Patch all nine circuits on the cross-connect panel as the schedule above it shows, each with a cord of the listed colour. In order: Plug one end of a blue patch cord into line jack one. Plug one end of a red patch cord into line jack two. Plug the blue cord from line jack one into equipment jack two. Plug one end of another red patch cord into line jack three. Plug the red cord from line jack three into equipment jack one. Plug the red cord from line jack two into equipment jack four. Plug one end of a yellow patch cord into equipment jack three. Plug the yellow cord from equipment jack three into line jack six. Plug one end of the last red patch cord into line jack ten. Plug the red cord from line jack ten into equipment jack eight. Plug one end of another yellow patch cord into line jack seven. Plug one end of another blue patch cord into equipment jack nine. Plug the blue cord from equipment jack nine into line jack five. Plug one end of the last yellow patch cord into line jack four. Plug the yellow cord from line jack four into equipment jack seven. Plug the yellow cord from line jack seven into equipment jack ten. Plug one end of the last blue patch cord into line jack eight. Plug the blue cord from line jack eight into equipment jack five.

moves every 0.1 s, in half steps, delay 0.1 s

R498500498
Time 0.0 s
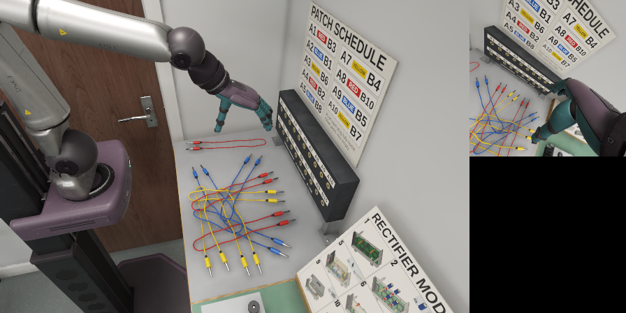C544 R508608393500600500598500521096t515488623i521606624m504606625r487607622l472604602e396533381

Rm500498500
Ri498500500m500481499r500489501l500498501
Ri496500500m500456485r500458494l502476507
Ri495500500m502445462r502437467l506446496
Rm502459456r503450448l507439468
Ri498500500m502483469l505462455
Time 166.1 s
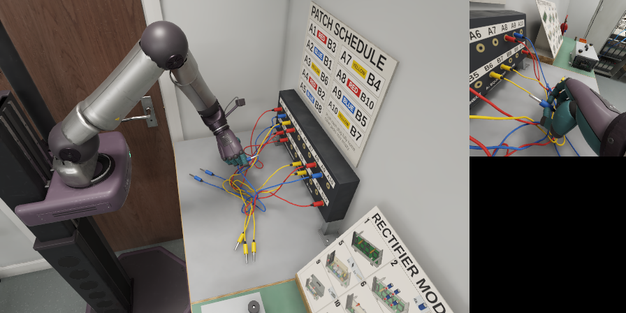C544 R514677430545589505521495402002t518535606i518558607m506545563r490543556l478542551e467564404

R619512521t501507497i502492496
R605510518t501509496i502491495
R585508513t501513494i502488494
R560504510t501514493i502487493
R532502504
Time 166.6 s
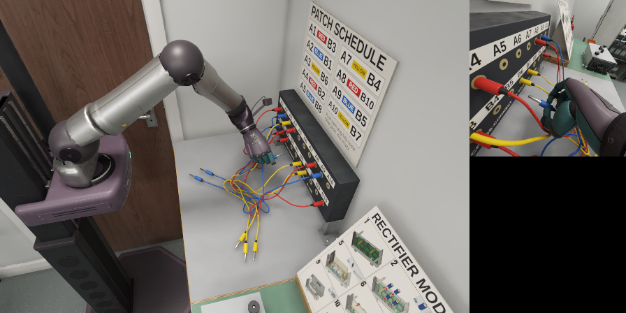C544 R537680435545589505522495402002t518535606i519558607m506545563r490543556l478542551e474575405

Rt501509496i502491496m500500499r500501499
R502498498500500498500t501508496i502492496
R498498498
hold
hold
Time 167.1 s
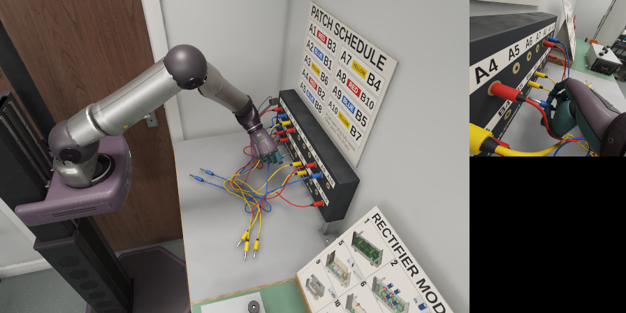C544 R541681436545589505522495403001t517536606i519558608m506545562r490543555l478542551e475577406

hold
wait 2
R500498496
hold
hold
R506500500497506510500
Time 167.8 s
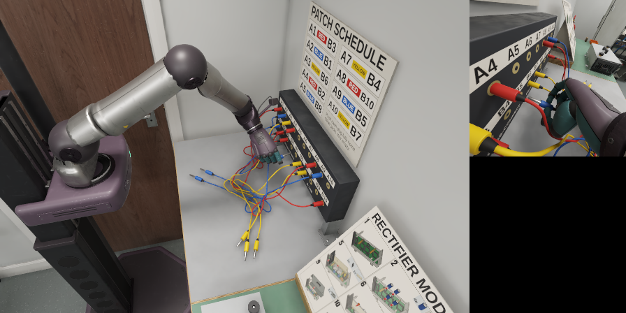C544 R541681436545589505522495403001t517536606i519559608m506545562r490543555l478542551e475577406

R512502503495510520500
R518504505494514530500
R520504505496514530500
R518500503497510522500
R514498501
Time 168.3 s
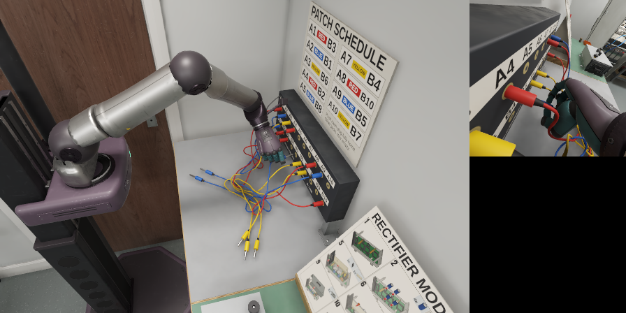C544 R544682436533594500516494401001t517536606i519559608m506545562r490543555l478542551e477582407

R512496501
R510496501t502509495i501490494m500500501r500500501
R508496500t502511494i501488493
R508496500t502513493i502487492
R506494498t502515492i503486491
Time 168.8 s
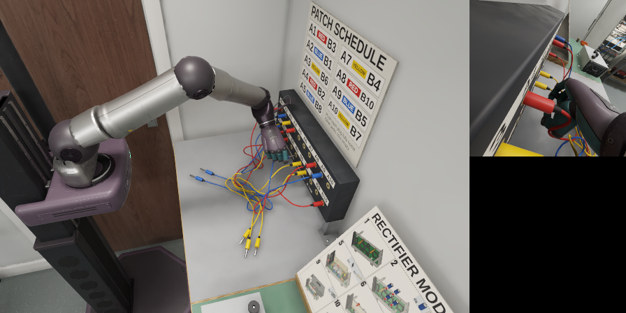C544 R546682437528596498514494401001t517536606i518558608m506545562r490543556l478542551e479585408

R504492498t503516491i504484490
R502490498t503517490
R502490498
R500492498502500492500i504483489
R500496498503500482500
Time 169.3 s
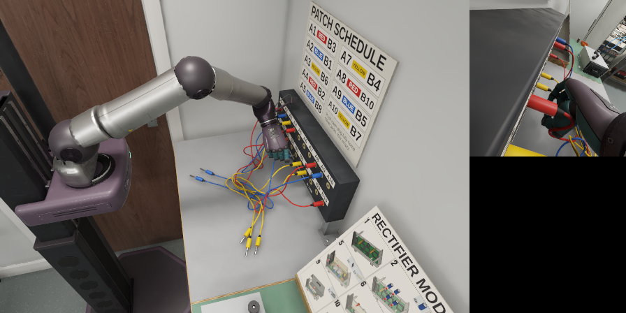C544 R547681437529596498514494401001t516536606i518559608m506545563r490543556l478542551e479585409

R498496496504500474500
R500498496504500472500
R504498498503500480500
R510496501503500488500
R510496501
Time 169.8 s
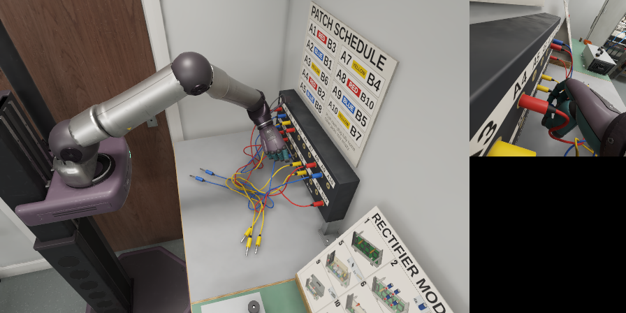C544 R548680437543591500514494401001t516536606i518558608m506545563r490543556l478542551e477582409

hold
hold
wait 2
R506496498t505520487i504480486
R510496501t507527480i507474479
R518496501t507528479i507473478
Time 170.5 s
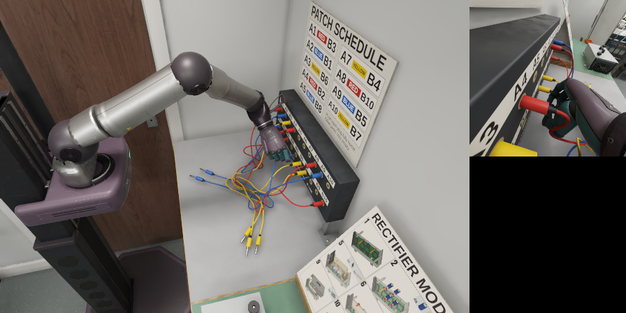C544 R549680437545590501514494401001t515536606i518559609m506545563r490543556l478542551e477583409

R524496503i507473477
R526496504
R530494504
R536492506
R540492506
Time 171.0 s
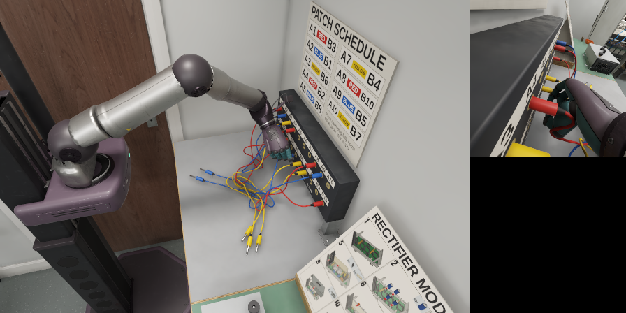C544 R552680438544590501514494401000t513538605i518560609m506545563r490543556l478542551e478585410

R534492504
hold
R512492499498502500500
R502494494498502498500
R498496494
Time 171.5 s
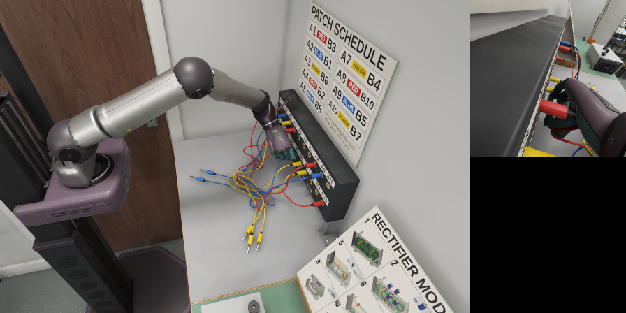C544 R554680439545589502514495401000t512538605i518559609m506545563r490543556l478542551e479586411

R494496494500500496500
hold
R496496494
hold
hold
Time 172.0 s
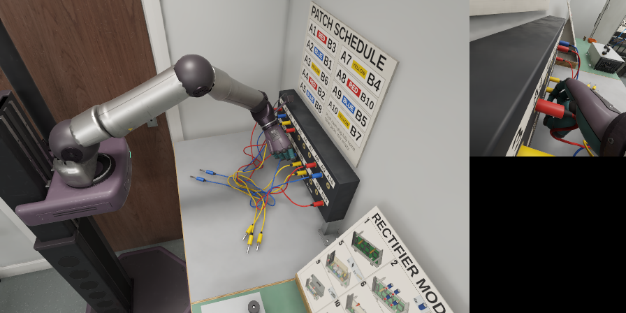C544 R554680439548588502515495401000t513537606i518559609m506545563r490543556l478542551e478585410

R498496496t508527479i507472477
R498494498t507521486i505478484m500499503r500499501l500499501
R498494500t505506497i502492494m500499506r500499504l501498505
R496492502t504495501i500503499m500498508r500496507l500499506
R478484497t504493501i499505499m500499508r500498508l501499507
R452474493t503492501i499505499m500500506
R419462485t502494500m500500502r500500502
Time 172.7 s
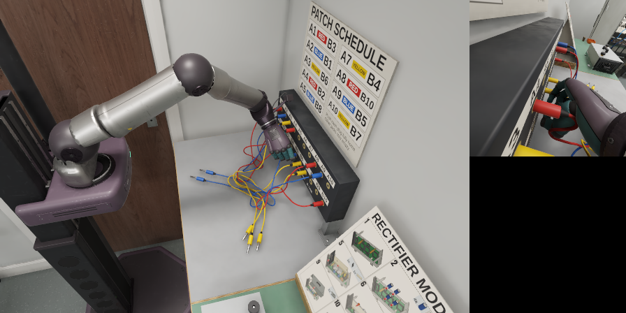C544 R553679438548588502514494401005t517532607i518562608m506543572r490540564l479540558e478584410

R397452480t501496500i500501500m500501501r500500501
R393452478
R403458476498502502500t499501500i500499500
R423470475500512504500t499502500i500499500
R440480470502524506500t499503500
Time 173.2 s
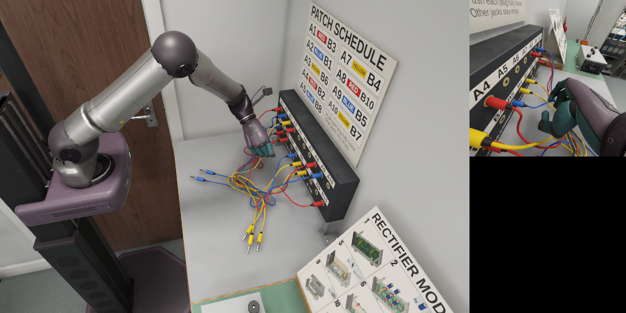C544 R533670435548588502514494401011t518528607i518564608m506544574r490540566l479539559e470569406

R452490459504540508500
R457498447505556510500
R464506438507568512500
R468512432509576515500
R474514430511580515500
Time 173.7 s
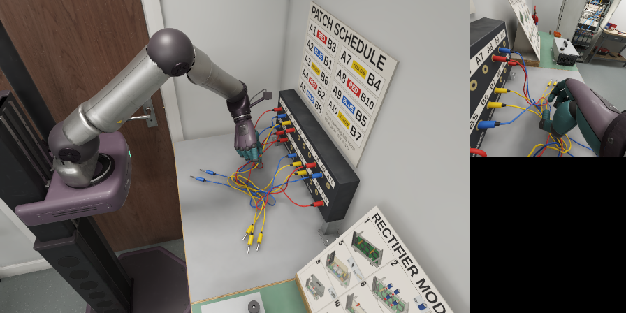C544 R524669425540591489480498402009t518530607i518564608m506544574r490540566l479539559e469567403

R478516431513582513500
R480516433515582511500
R480518435516582509500
R482518435516582507500
R482518435518582505500
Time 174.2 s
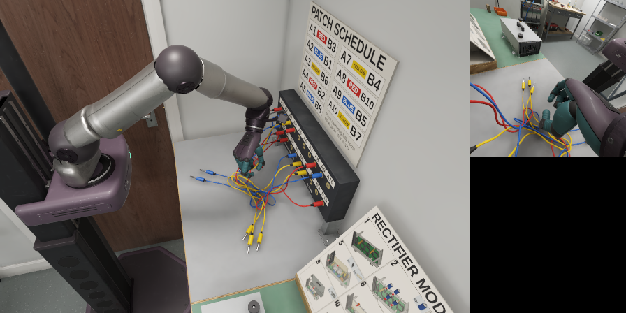C544 R519673411523595480428502430008t518530607i518564608m506544574r490540566l479539559e474572394

R484518433518580503500
R482520431518580501500
R484522431518580497500
R482526431516578495500e488518403
R484530435514572495500e486530391
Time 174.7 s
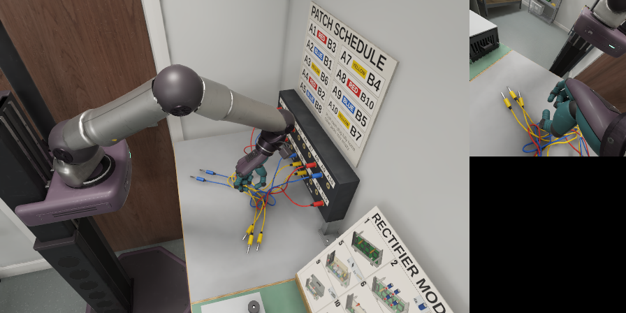C544 R515678397510598482402507482008t518530607i518564608m506544574r490540566l479539559e475576379

R486534439512564495500e483540385
R489536451510550495500e484546399
R492540463508538496500e489548419
R497556478506522496500e501552450
R503572484
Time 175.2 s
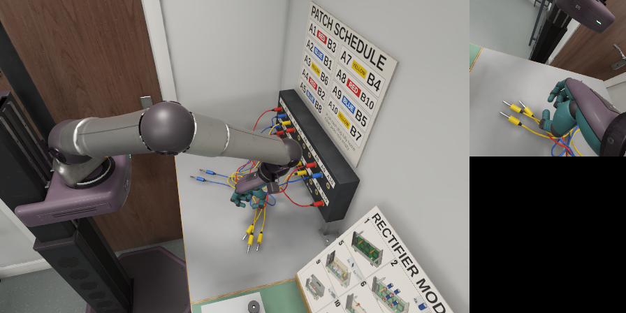C544 R513686386507599487403510523008t518530607i518564608m506544574r490540566l479539559e472583358

R505580488
R503572490500500500500
R500548494
hold
hold
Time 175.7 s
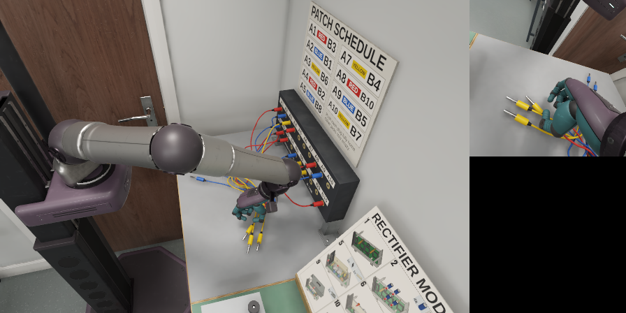C544 R514700384507599488404510525008t518530607i518564608m506544574r490540566l479539559e475594355

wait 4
R500498502
hold
hold
hold
R494476502
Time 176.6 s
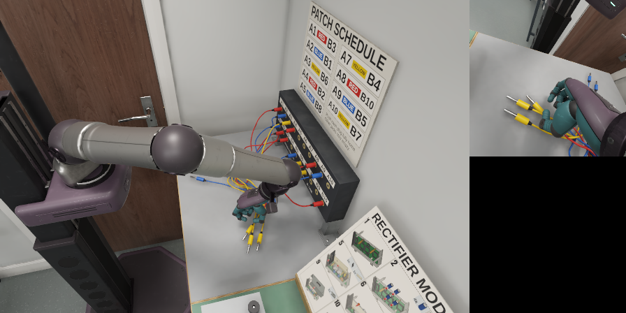C544 R515700384507599488404510525008t518530607i518564608m506544574r490540566l479539559e475595355

R490454503498498500500
R482434499496492500500
R476428495492484500500
R475440490488476497500
R475458486486472497500
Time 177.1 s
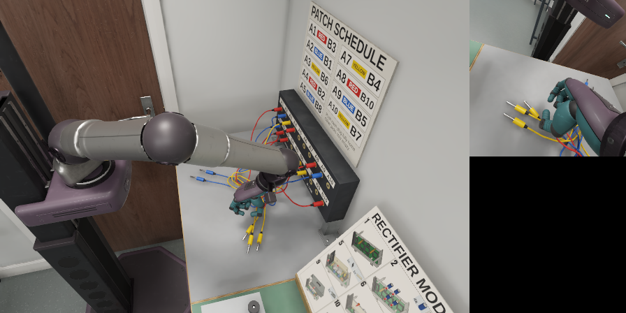C544 R512690384509599485403511519008t518530607i518564608m506544574r490540566l479539559e472587355

R479480483484464497500
R483494479482460495500
R491508481482460495500
R497520482482464493500
R505538484486470495500
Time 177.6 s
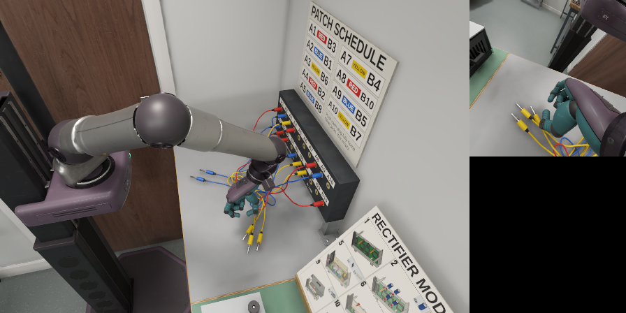C544 R509687380517596477402516492008t518530607i518564608m506544574r490540566l479539559e470580359

R513552485488476495500
R515560485492484498500
R515558485496490498500
R509540488
hold
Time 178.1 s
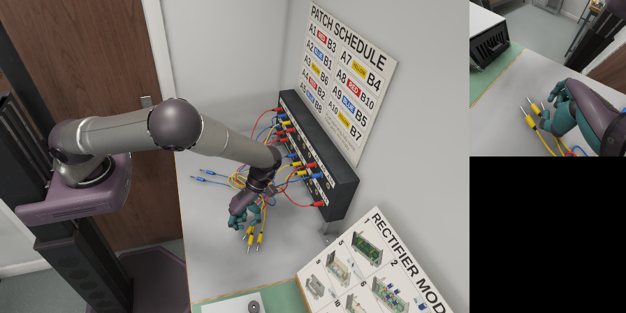C544 R512698376523594474404517477008t518530607i518564608m506544574r490540566l479539559e474585362

hold
hold
hold
R500508494
R503518490500498500500
R505526484
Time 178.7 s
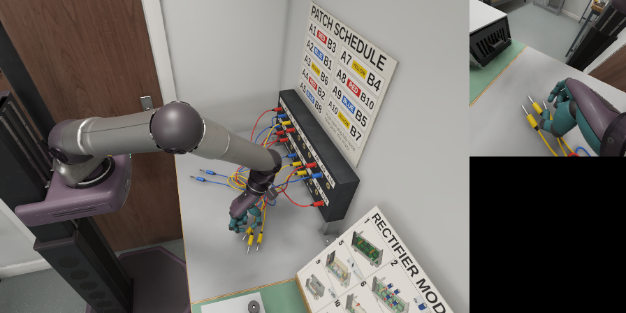C544 R513700376523594474404517477008t518530607i518564608m506544574r490540566l479539559e475587362

R505526482500498498500
R503526482500498498500
R501526484
R503526488500498500500
R505526490
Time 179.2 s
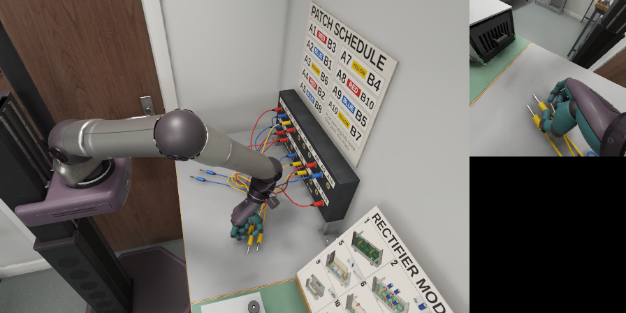C544 R514705372524594474405518476008t518530607i518564608m506544574r490540566l479539559e476591361

R502522494
R500518498
R498510500
hold
hold
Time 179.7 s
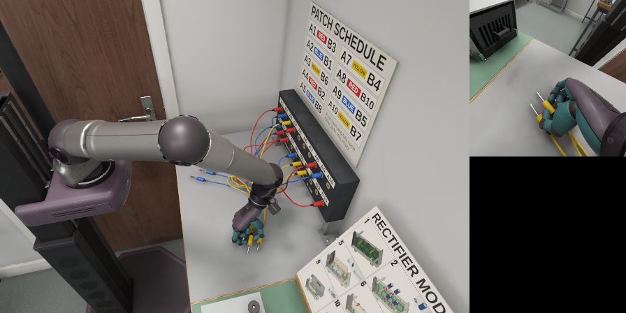C544 R515709371524594475405518475008t518531606i518564608m506544574r490540566l479539559e478594361

hold
Rt499499500
hold
hold
hold
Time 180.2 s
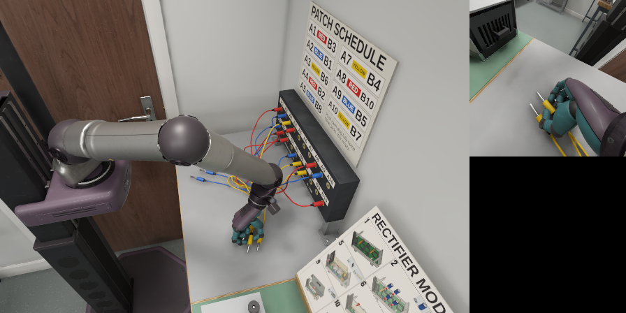C544 R515710371524594475405518475008t518531606i518564608m506544574r490540566l479539559e478594361

hold
hold
Ri500499500
Rt500504501i501495500
hold
Ri501495500
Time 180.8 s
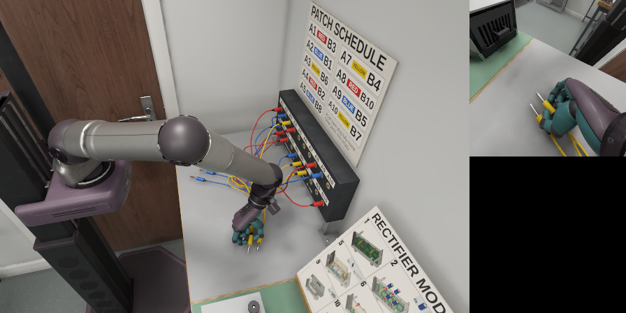C544 R515710371524594475405518475006t518532606i518562608m506544574r490540566l479539559e478594361

Rt500502498i500497498
Rt501509495i501492494m500500497r500500497l500500498
Rt502514492i503487491
R494486504t502514493i503487492m500500497r500500497l501500497
R489466509t502515493i501485492m500500497r500500497
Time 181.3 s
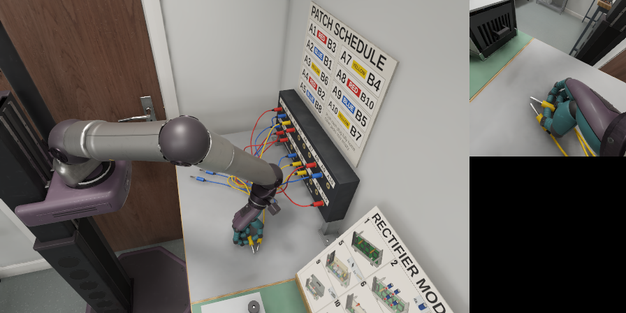C544 R515710371524594475405518475002t518535605i523559607m506544571r490540563l479539557e478594361

R487460509m500500497r500500497l501501498
R490470507t504516491m500500497r500500497l500500498
Rm500500497r500500497l500500498
Rt505515491m500500497l500500498
hold
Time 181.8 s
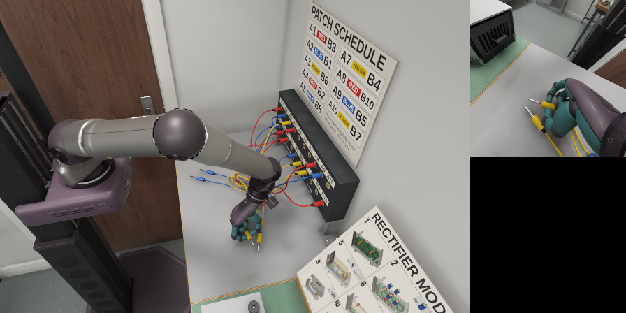C544 R513705373524594475405518475000t516536606i521558607m506544567r491540559l479540554e476590361

Rm500500497r500501498l500501498
hold
R496486504
R487452513m500501499r499501499l500501499
R479420523500498500500
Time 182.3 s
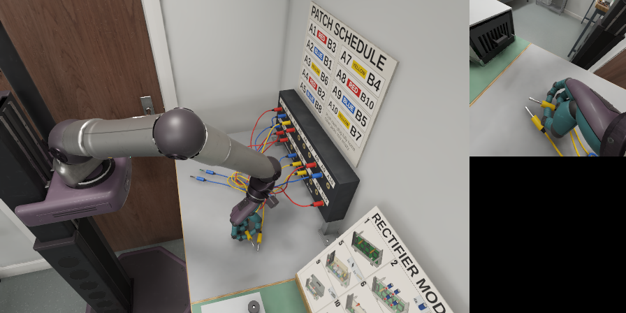C544 R513704373524594475405517475000t517536605i521558607m507544563r491541557l479541552e476589361

R476408527498496500500
R476414533498488500500t504515491r500502499
R477428549496474500500
R476440569494458502500
R475452589492444502500
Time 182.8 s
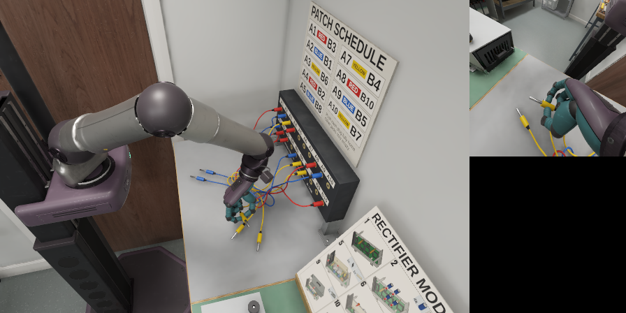C544 R509687380527593476408517466001t518536605i521558607m506545563r490543556l478542551e470577363

R474462599492434500500
R474472603492428500500
R474478601492426500500
R476480599492426498500
R478482597492426496500e501484558
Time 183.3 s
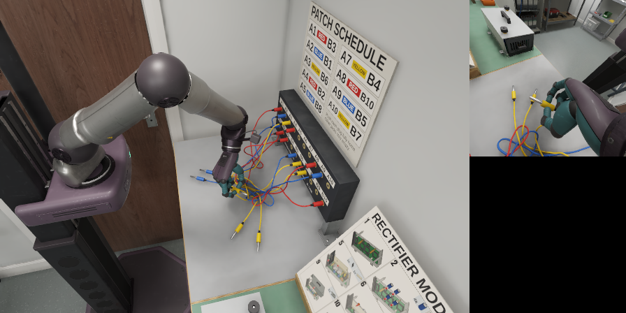C544 R504680401536592486435514426001t518536605i521558607m506545563r490543556l478542551e469569376

R480482597492426496500t505515491e499486556
R480484597492426496500e499490554
R482486599492426494500
R486486599494426492500
R494488596496432492500
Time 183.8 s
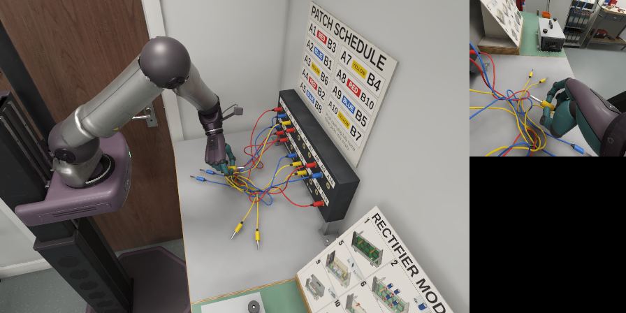C544 R500677422543590502483511402001t519536605i521558608m506545563r490543556l478542551e469566388

R505492584498442494500
R520500567498454496500
R537506550498466498500
R562512534
R589514525
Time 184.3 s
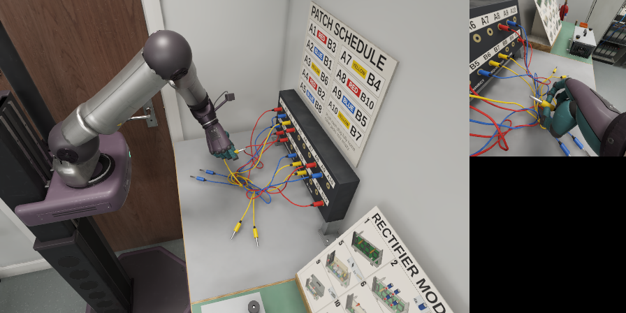C544 R504676439543589516520508402001t519536605i521558608m506545563r490543556l478542551e469566397

R615514523
R629514524e536554508
R627514524
R613512521
R591510515
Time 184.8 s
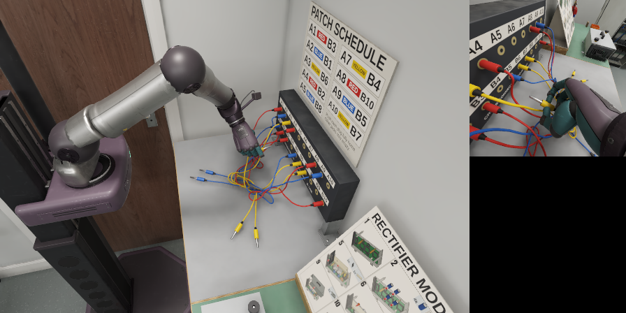C544 R528680445542589517521508403001t519536605i521558608m506545563r490543556l478542551e475575399

R568506510t501516491i501484490
R538502504
hold
hold
hold
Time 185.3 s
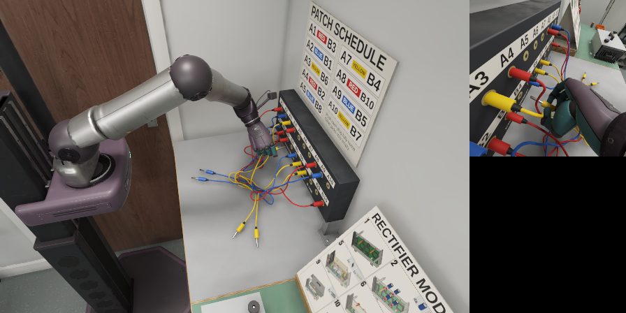C544 R539681447542589517521508403001t518536605i518558607m506545563r490543556l478542551e478581401

R500498498500500498500
hold
R500498500500500500500
R506498500499498510500
R516498503497496520500
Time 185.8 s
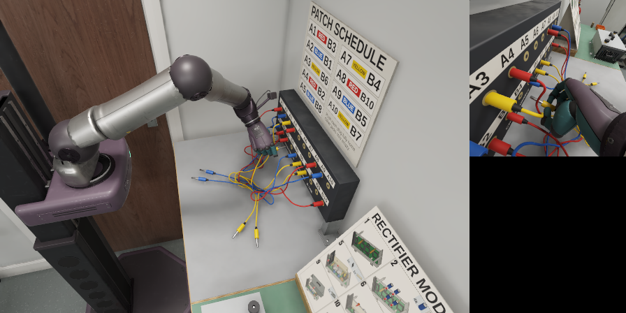C544 R539681447543589517521508403001t518536605i518558607m506545563r490543556l478542551e478581401

R522498503494494528500
R526498506494494530500
R522498503497496522500
R518498503
R512496501
